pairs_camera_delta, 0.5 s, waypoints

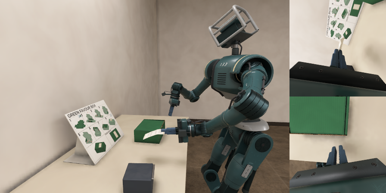R 189 131 1320, -23 96 12, 0 -13 99, 9. L 96 179 911, -98 8 17, 10 99 14, 0. Base. Camera 1266, -4 -99 -16

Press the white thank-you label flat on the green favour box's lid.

R: position x=-75 y=+1 z=+17 rotation rx=-16.9 ry=+5.3 rz=-4.3 grip=-2 | L: position x=-2 y=-24 z=+122 rotation rx=+0.1 ry=+2.1 rz=+0.4 grip=+1 | base forward=+0 left=+0 turn_left=+0.0
